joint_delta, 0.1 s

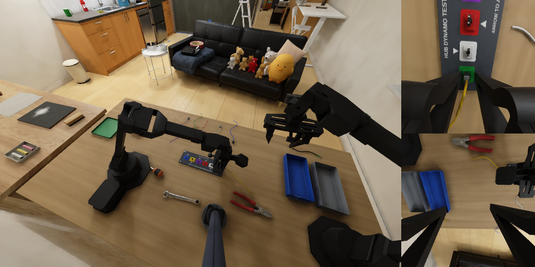R joints 60 7 72 -5 103 59, 265 -148 274, 6 -8 -99, 0 100 -8, 66. L joints 69 29 88 -1 64 -20, 227 39 23, 1 2 -100, 100 0 1, 20. Camera -88 25 663, 59 21 -78, 33 -94 0

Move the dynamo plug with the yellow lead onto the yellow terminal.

L500500500500497500494
